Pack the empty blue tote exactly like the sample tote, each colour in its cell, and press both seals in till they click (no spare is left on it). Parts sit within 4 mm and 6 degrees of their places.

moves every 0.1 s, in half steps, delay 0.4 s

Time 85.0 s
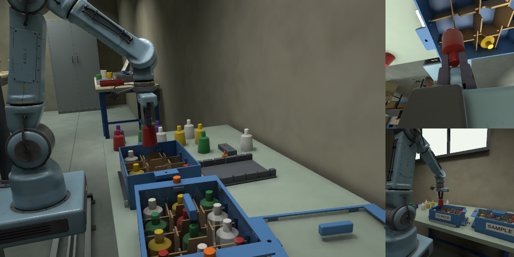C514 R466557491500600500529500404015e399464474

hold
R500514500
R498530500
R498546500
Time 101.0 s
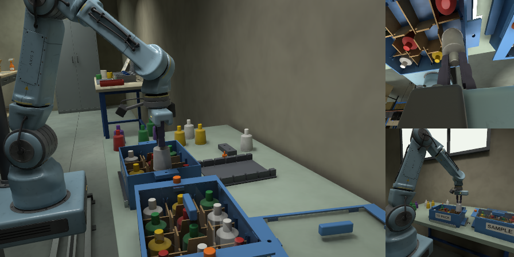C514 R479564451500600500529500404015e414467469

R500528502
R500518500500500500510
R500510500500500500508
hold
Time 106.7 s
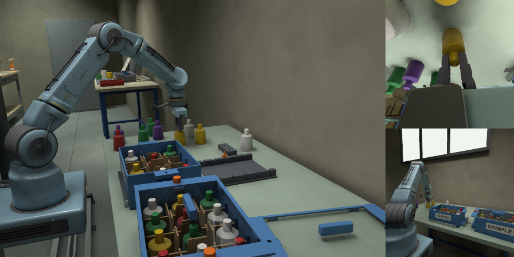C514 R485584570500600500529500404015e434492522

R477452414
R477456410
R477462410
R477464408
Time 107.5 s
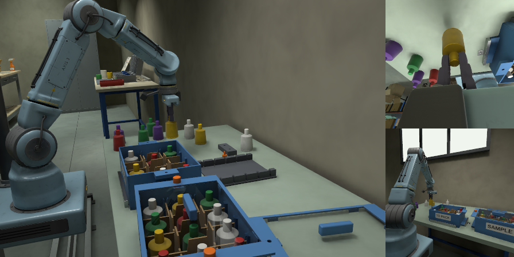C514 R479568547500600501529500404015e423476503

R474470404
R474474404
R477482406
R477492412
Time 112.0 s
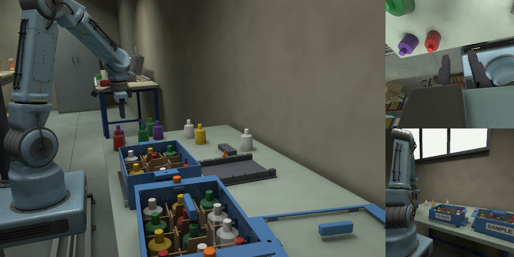C514 R431563552500600499529499404030e399466491

R496522508
hold
hold
hold
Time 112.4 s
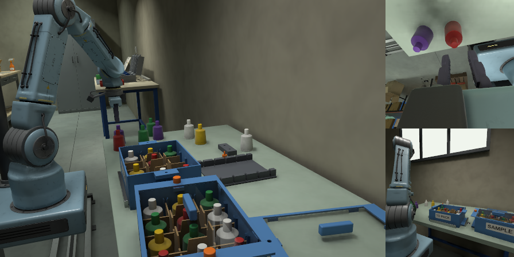C514 R423571566500600499529499404030e402470503

hold
R500516498
R500532498e502506518
R500544498e504510524
R498546496
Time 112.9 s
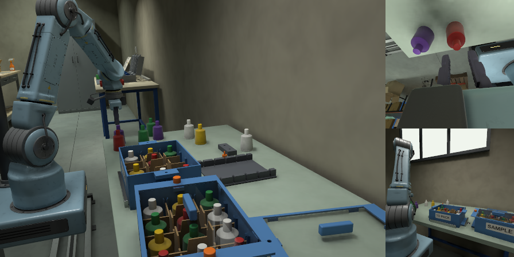C514 R423573566500600500529500404030e403471506

R502534494
R502518492
R500506494
R500502498
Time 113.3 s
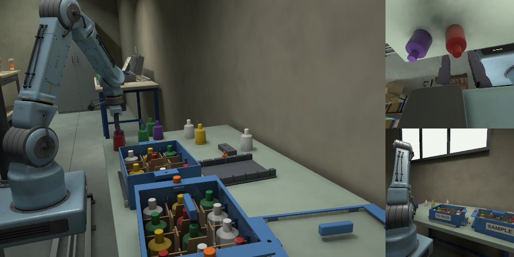C514 R423580566500600500529500404030e404472509

hold
R500500498500498500470
hold
R500500500
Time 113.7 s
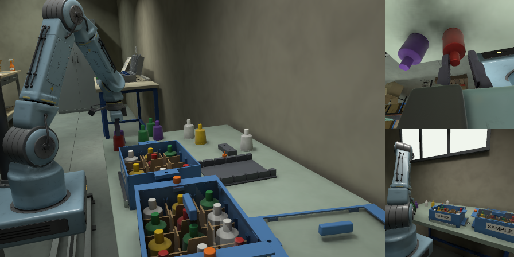C514 R423584564500600500529500404030e405473511

hold
hold
hold
hold
hold
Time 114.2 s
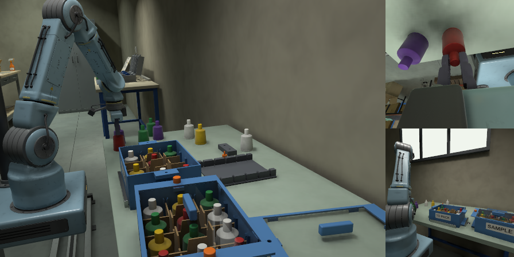C514 R423584564500600500530500405016e405473511

R502480498
R504456492
R510438470
R517430448
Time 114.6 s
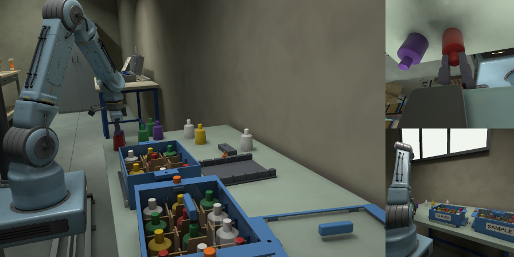C514 R423584564500600500530500405015e405473511

R525436426
R531450414
R533464407
R532470403
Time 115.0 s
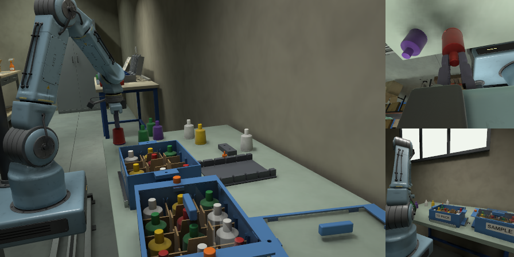C514 R425574560500600500530500405015e403470504

R532476403
R534480401
R534484401
R534486399
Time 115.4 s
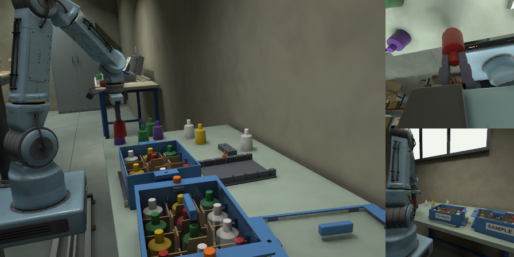C514 R431563541500600500530500405015e396465487

R534488399498502500500
R534490399
R534492401
R534492399
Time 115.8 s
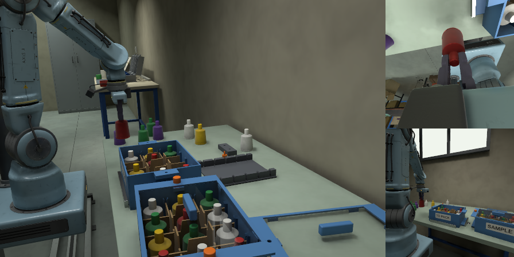C514 R438559522500600501530501405015e389463475

R534492399
R536494397
R536494397
R536496397
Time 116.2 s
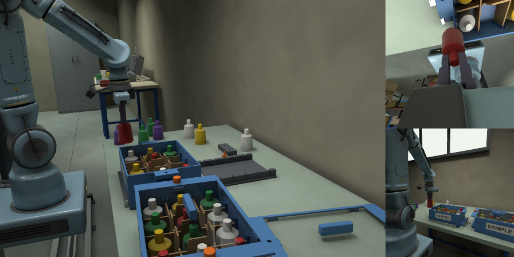C514 R446557498500600501529501404015e384463468

R534496399
R536498399498500500500
R534502401
R533508407
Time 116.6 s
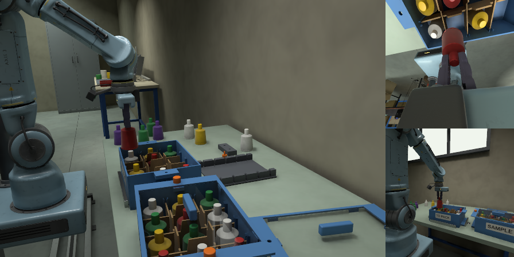C514 R453555479500600501529501404015e383463466

R525512428
R517516454
R508510478
R504504494
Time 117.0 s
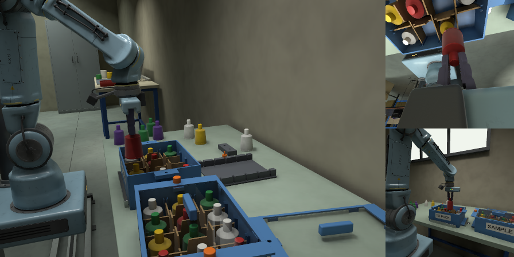C514 R461555455500600501529501404015e390463468

hold
hold
hold
R500514500
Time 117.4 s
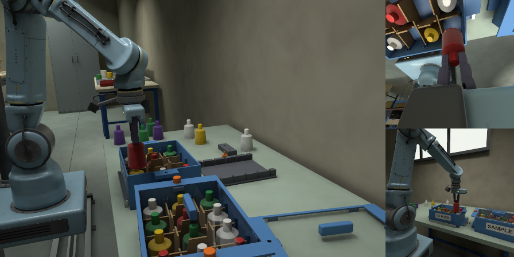C514 R464558446500600500529500404015e398463469

R502530500
R502546500
R502558500
R500570500
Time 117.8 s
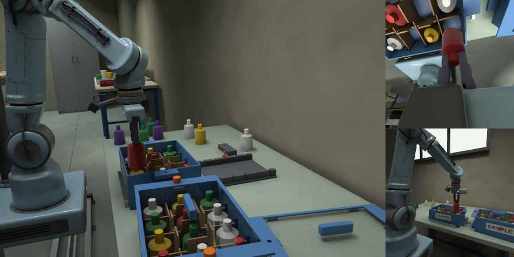C514 R464558446501600500529500404015e398464469

R500572500
R500558500500500500500e554516513
R500544500
R498530500
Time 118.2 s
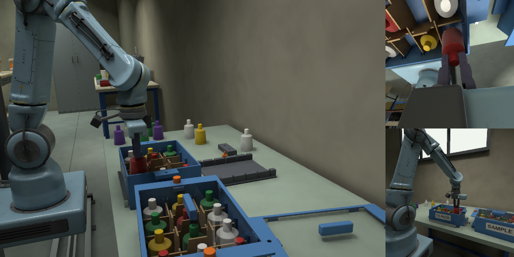C514 R464567446500600500529500404015e406465471

R498520500500500500510
R500510500500500500508
hold
hold
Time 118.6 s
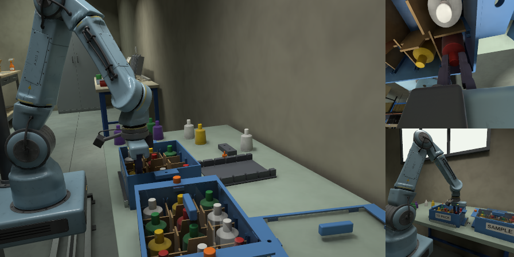C514 R464580446500600500529500404015e417468473

hold
hold
R500478504
R502452508
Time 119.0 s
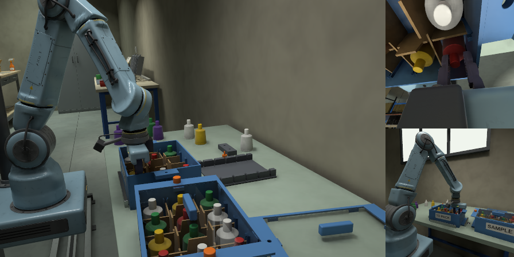C514 R464583446500600500529500404023e420469473

R512428520500500498500
R529418536500498498507
R547428555502498498500
R561450571502498496500
R571470583502498494500
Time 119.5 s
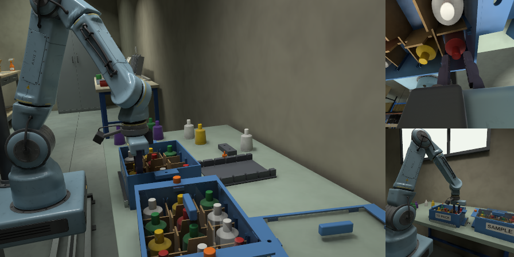C514 R465576448500600500529500404023e415467473

R571482587502496494500
R573490587504496494500
R573498587
R571504587502498494500
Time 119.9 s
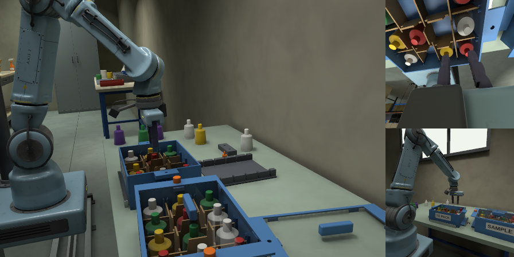C514 R476563461503600501531500405030e408465474

R573508587502498494500
R573508587504496494500
R573512585504496494500
R571514585502498492500
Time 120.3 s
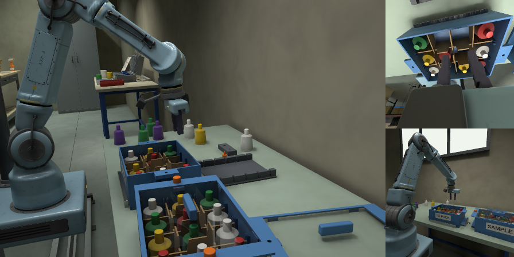C514 R489561477506600502533500405030e416468482

R573514585502498492500
R573514585502498494500e551544551
R573514585504498494500e551550551
R571516587504496494500
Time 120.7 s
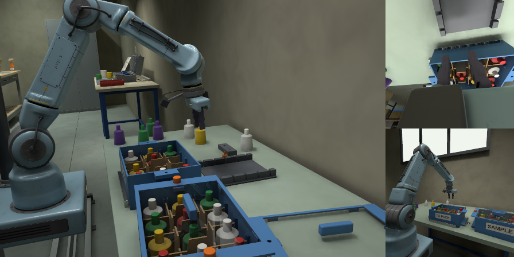C514 R507563498511599505535500406030e427474491

R571516583502496494500
R573514585502498492500
R573514585502498492500
R571514583502498494500
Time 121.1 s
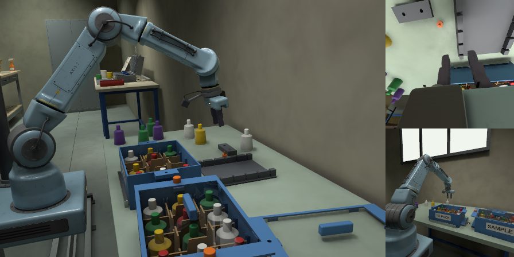C514 R523566517515599507537501407030e439484502

R569514579502498494500
R555512561502498494500
R539508541502498496500
R522502520
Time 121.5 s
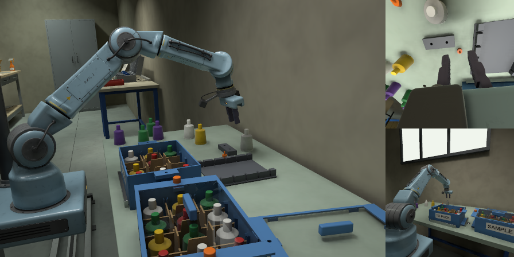C514 R538569536519598508539500408030e450498511

R508502506502500498500
hold
hold
R500516498
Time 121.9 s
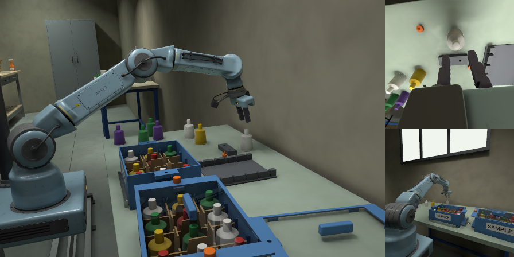C514 R549572548522597509540500409030e460515516

R502532498
R502546500
R502548498
R502536494
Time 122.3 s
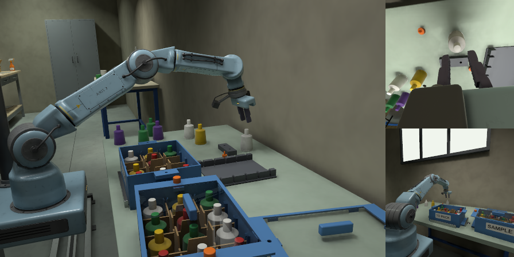C514 R549572549522597510540500408030e461516516

R504520492
R504508494
hold
hold
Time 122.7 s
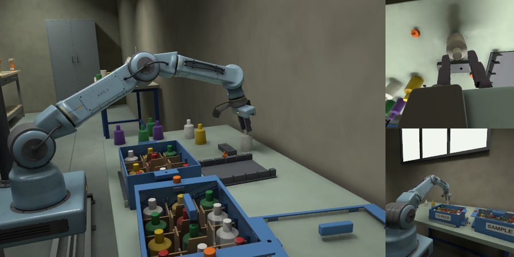C514 R549581548522597510540500408030e462518517

R500498500500500500470
hold
hold
hold
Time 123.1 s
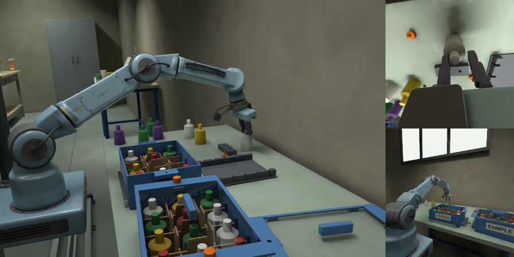C514 R550583547522597510540500408030e462518517

hold
hold
hold
hold
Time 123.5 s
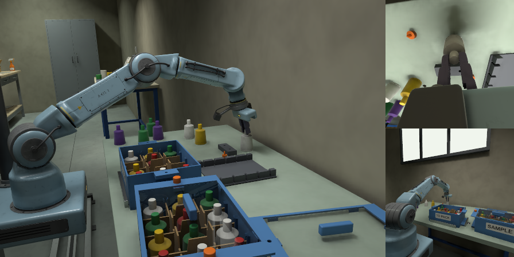C514 R550583547522597510540500408016e462518517

R494482492
R486464482
R465452457
R449458435
R439460423
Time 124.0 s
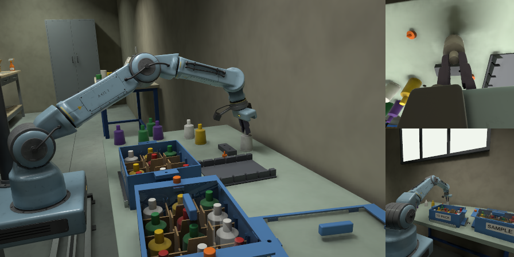C514 R550583547522597510540500408015e462518517

R437464419e443418465
R435468417
R435470419
R435472417
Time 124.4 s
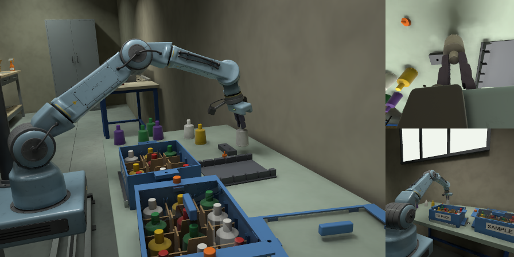C514 R543574538523597510540500408015e455505512

R437472417
R437472415
R437474417
R435476417
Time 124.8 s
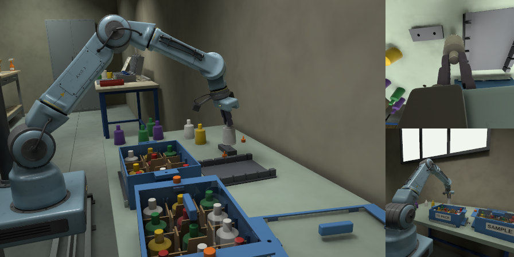C514 R529567521523597510540500408015e443488503

R435476417
R435476417
R435480417
R435484417
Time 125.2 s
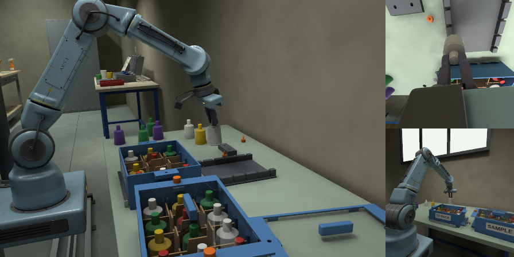C514 R515561503523597510540500408015e430476492

R441490423
R453500439
R469510460
R486510484
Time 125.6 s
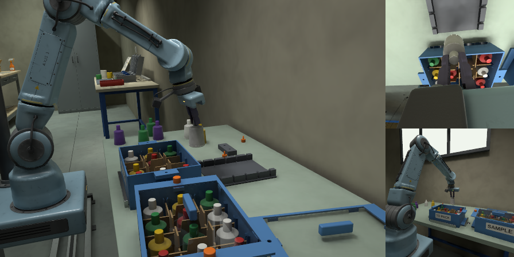C514 R501557484523597510540500408015e417469481

hold
hold
hold
R500512500
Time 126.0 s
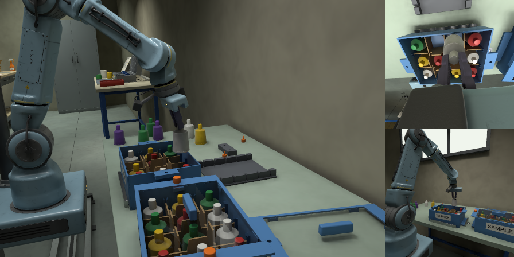C514 R491556471523597510540500408015e409466475

R498528500
R498548500
R498562500
R500570500
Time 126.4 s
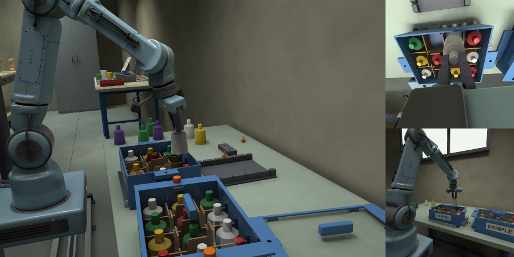C514 R490557471523597510540500408015e409466475

R500570500
R500558500
R498540500
R498526500
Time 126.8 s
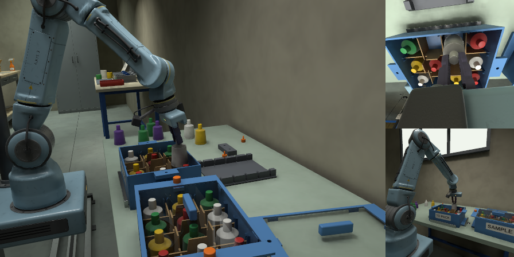C514 R490568471522597510540500408015e414467476

R500520500500500502510
R500510500500500502508
R500502500500500500500
hold
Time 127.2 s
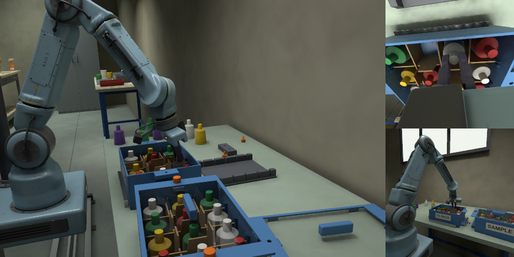C514 R490580471523597510540500408015e423470476

hold
hold
R498478502
R496454508
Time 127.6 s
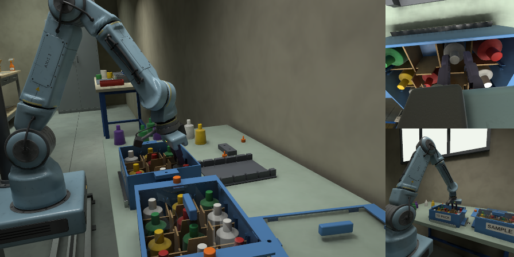C514 R490582471522597510540500408023e425471476

R490430524
R485424544498500502507
R473444570498502504500
R465474593498504506500
R462498601498504508500
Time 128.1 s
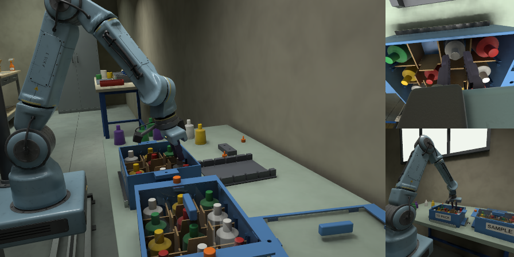C514 R489577471522597510540500408023e421470477

R460506603498502506500
R460508603498502506500
R460508605498502506500e491502538
R460510605498504506500
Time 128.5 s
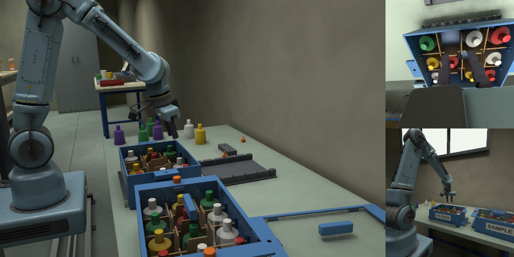C514 R484565486520598508539500408030e409466479

R460510603498504506500
R460508605498502508500
R460508605498502508500
R460508603500502506500
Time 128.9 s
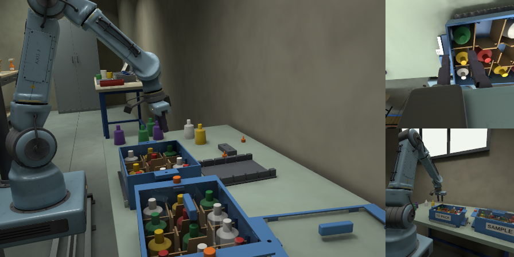C514 R475567508515599506537500407030e406466486

R460508603500502506500
R460508603498504506500
R460510605498504506500
R460508603498502506500
